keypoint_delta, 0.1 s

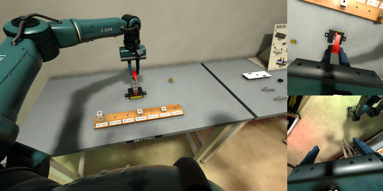R 489 139 -128, 0 100 0, -95 0 30, 110. L -46 343 518, 1 100 0, -98 1 -18, 23. Base. Head 18 44. Camera 500, 0 70 71, 100 0 0

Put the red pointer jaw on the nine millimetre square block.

R500500500 L500500499521500506476500498 E499500
